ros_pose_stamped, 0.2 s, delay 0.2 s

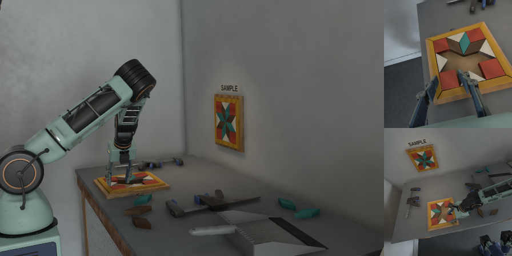R 383 474 58, 0 53 -85, 100 -1 0, 60. Base. Camera 17 -1041 472, 41 90 -14, 91 -42 -3
pose: {position: {x: 0.3834, y: 0.4745, z: 0.0578}, orientation: {x: -0.683, y: -0.677, z: -0.194, w: 0.195}}
gripper: {position: 0.0603}
base: {forward: 0.0000, left: 0.0000, turn_left: 0.000}

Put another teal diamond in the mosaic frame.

pose: {position: {x: 0.4344, y: 0.4151, z: 0.0746}, orientation: {x: -0.752, y: -0.600, z: -0.210, w: 0.173}}
gripper: {position: 0.0513}
